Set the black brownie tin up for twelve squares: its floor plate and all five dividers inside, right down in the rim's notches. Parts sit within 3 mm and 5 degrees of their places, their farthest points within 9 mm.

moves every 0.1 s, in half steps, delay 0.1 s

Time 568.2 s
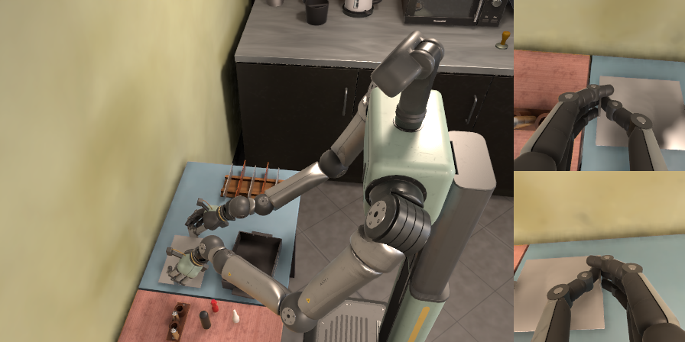C546 R426823494419558512515500599000t500493643i523492639m500507646r477507646e556774519 L417822447436576510517501599000t500508644i523510639m500494647r477494647e517763377

R513432500e504498519 L510432497m500519490r500519490e514510499
R527430500e514502519 L525430497502500499500e516510491
R545438497497502500500e524506519 L540436493
R565458494497504500500e535508521 L558456492499502498500
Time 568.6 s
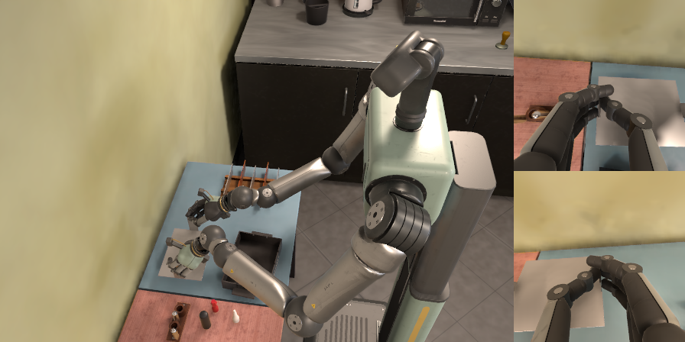C546 R431810494419558513516501599000t500497641i523492639m500506646r477505645e559775524 L421809446436576510517501598000t500508644i523510639m500494647r477494647e521765374

R582476489499504498500e544510519 L575472494
R593492488499506498500t500522485m500483492r500485492e550510520 L586486491499502498500
R598498487497506500500e550508518 L590492491499504498500
R599502489496506498500e551508515 L591496492
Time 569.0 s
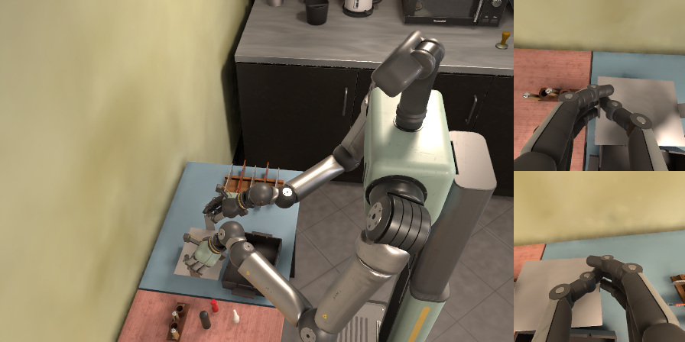C546 R451807492420559514519502598000t500498641i523492639m500508647r477505645e571777529 L439806444438577511521503598000t500508644i523510639m500494647r477494647e530768366

R596504489e547506510 L590498493502502499500
R596506489499504498500e549506506 L590500493500504497500e541504462
R594504490499506498500e549504499 L587500493t500473483m500520489r500521489e534496462
R592506489499506498500i500499500r500484492e548504494 L584502493499502498500e512482456
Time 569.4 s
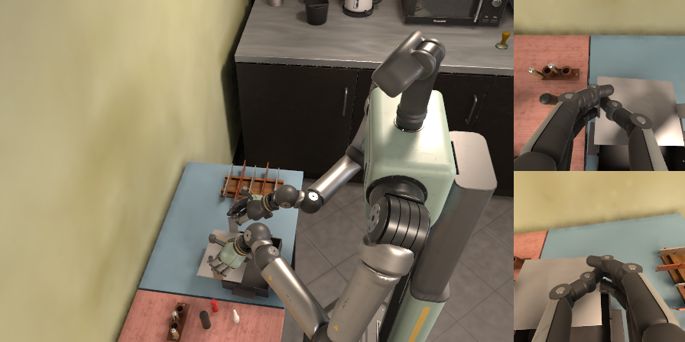C546 R471808489422560515522503598000t500498641i523492639m500508647r477506646e582778531 L459806442439578512523504597000t500508644i523510639m500494647r477493647e537767356

R584510490499506498500e547504493 L578504495499502498500e494472455
R568514492 L562510496502502499500e487474465
R549514496497504500500t500522485 L546514498502502499500e488480477
R532514496 L532514499
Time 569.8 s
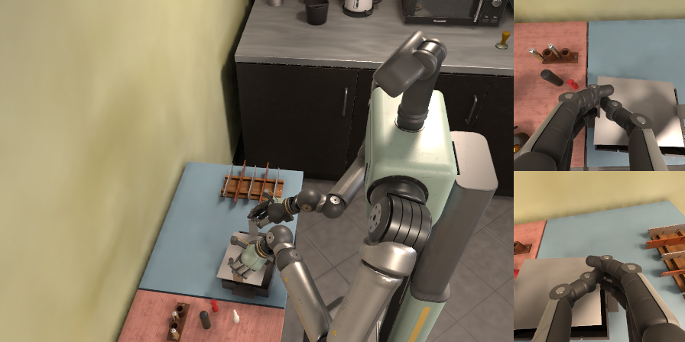C546 R487811488422561517524504597000t500498641i523491639m500508647r477506646e591778531 L473809441440579512526505596000t500508644i523510639m500494647r477493647e533760347

R519512499 L518510501
L508504501
R504502499m500480490
Lt500474484m500521489r500522488
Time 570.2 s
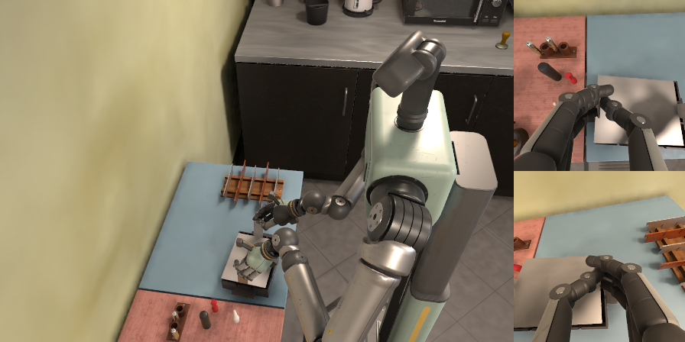C546 R489813487423561517525504597000t500498641i523491639m500509647r477506646e593778531 L474810440440579512526505596000t500508644i523510639m500493647r477493647e531758346

L504498502503498498500
L504498502
hold
Rr500483492
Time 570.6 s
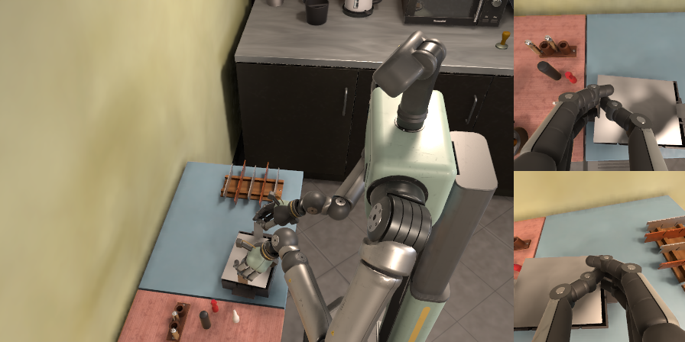C546 R489813487423561517525504597000t500499641i523491639m500509647r477506646e593778531 L475810440440579513526504597000t500508644i523510639m500493647r477493647e533760346

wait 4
Rt500518489m500484493r500486494
Rt500507496m500494498r500495498
Rt500499500m500499500r500501500
Ri500501500m500500499
Rt500499500i500502500m500500499
Rt500499500m500500499r500501500 Lt500475485r500523487
Rt500497500i500503500m500501499r500503499
Rt500490501i500511503m500504499r500507499
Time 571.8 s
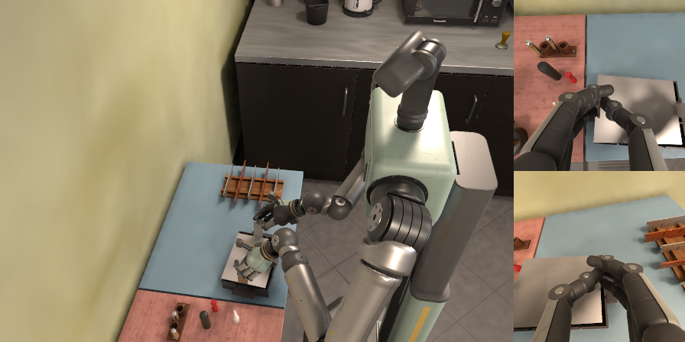C546 R489813487423561517525505597000t500497641i523493639m500512647r477509646e593778531 L475810440440579513526504597000t500508644i523510639m500493647r477493647e533760346

Rt500485503i500516505r500507500
Rt500484504i500517506r500505501
Rt500489503i500512505m500501500
Rt500497502i500508503 Lm500523488r500515492
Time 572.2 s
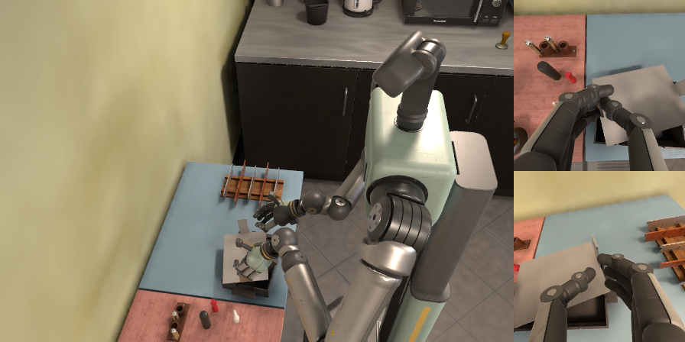C546 R489813487423561517525505597016t500482644i523510645m500515647r477515646e593778531 L474810441441579513525504597000t500508644i523510639m500493647r477499645e533760346

Rt500501501
hold
Rt500502500 L503498500501500502500
hold
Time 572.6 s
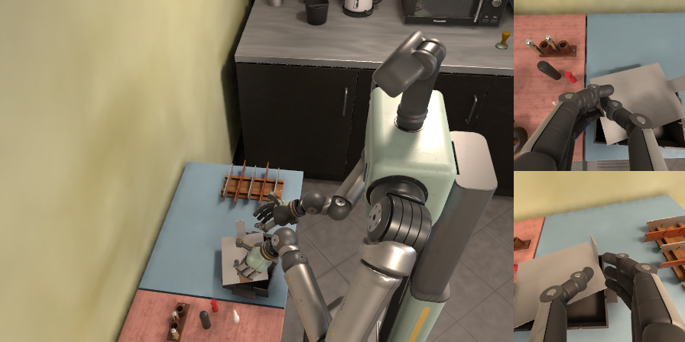C546 R489813487423561517525505597015t500483645i523514646m500515647r477515647e593778531 L475810441440579513525504597000t500508644i523510639m500493647r477499645e533759346

hold
R501500502
R501502502
Lt500474484m500524487r500513493
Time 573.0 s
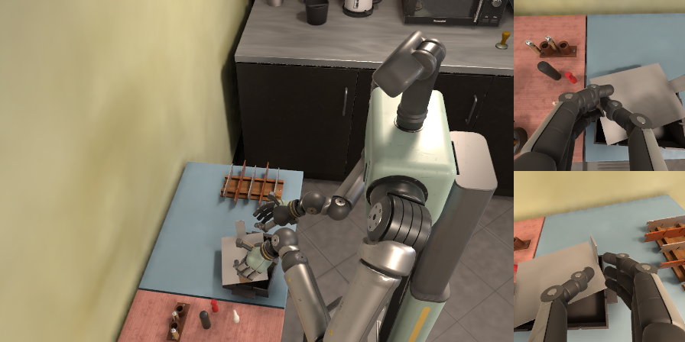C546 R489813487423561517525505597014t500483645i523514646m500515647r477515647e593778531 L475810441440579513525504597000t500508644i523510639m500493647r477499645e532759346

R503500500497500500500
hold
R503498500500500500500
hold
